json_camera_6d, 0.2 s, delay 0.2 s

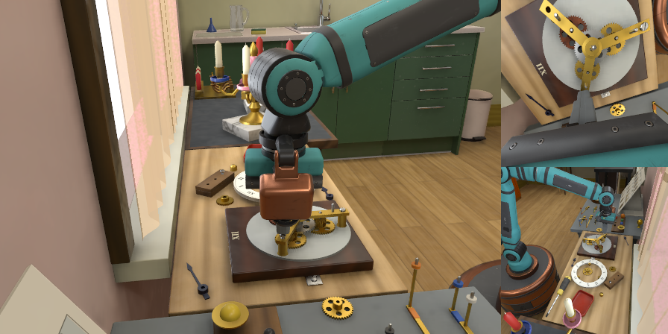R 51 90 651, 3 92 39, 100 -1 -4, 0. Camera 417, -3 -92 -39
{"arm": {"position": [0.051, 0.090, 0.651], "rotation": [0.033, -0.391, 0.920, 0.999, -0.010, -0.040], "gripper": 0.000}}

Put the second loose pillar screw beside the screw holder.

{"arm": {"position": [0.051, 0.091, 0.650], "rotation": [0.033, -0.391, 0.920, 0.999, -0.010, -0.040], "gripper": 0.016}}
